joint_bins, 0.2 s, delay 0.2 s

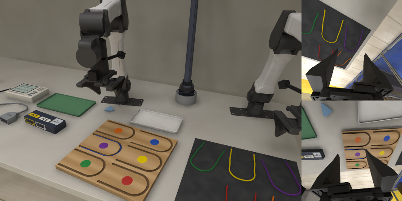R joints 4 0 95 85 89 11, 286 -272 164, 1 2 -100, 12 99 2, 75. L joints 0 22 73 81 89 3, 398 295 143, 6 -1 -100, -5 100 -2, 75. Camera 945 -10 522, -86 -15 -49, -17 99 0

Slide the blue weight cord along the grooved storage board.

124 132 126 127 128 162 0 128 128 128 128 128 128 255
